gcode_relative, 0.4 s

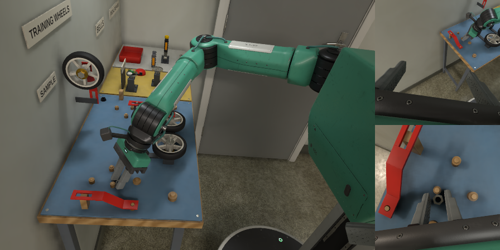R 661 -68 843, 37 24 -90, 55 -84 0, 25. L 378 317 1208, 71 -39 -59, -59 -79 -18, 110. Base. Camera 552 392 1413, -11 -79 -61, -99 4 13

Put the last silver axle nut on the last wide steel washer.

T1 G91 G1 X0.4 Y-0.4 Z-0.3 A0.0 B0.0 C0.0 S0.4
